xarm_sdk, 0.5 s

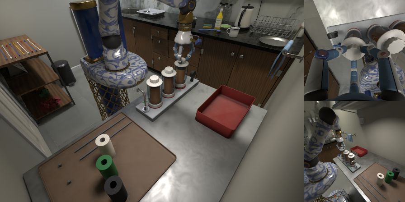R 412 189 212, 0 0 -100, -63 -77 0, 40, tips 0 -29 146, 22 13 146, -25 13 146. Base. Camera 818 -453 582, -53 52 -67, 73 69 -4
arm.set_servo_cartesian([411.6, 188.8, 211.5, 179.9, 0.0, -39.3])
arm.set_gripper_position(237)
arm.move_thumb(0.0, -29.1, 146.1)
arm.move_index(22.4, 13.5, 146.2)
arm.move_middle(-24.9, 12.8, 146.2)
base.move(0.0, 0.0, 0.0)

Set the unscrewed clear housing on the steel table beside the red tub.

arm.set_servo_cartesian([411.1, 189.2, 207.8, 179.9, 0.0, -73.0])
arm.set_gripper_position(327)
arm.move_thumb(0.0, -36.0, 146.1)
arm.move_index(30.0, 17.5, 146.3)
arm.move_middle(-30.9, 16.8, 146.2)
base.move(-0.1, 0.1, 0.0)
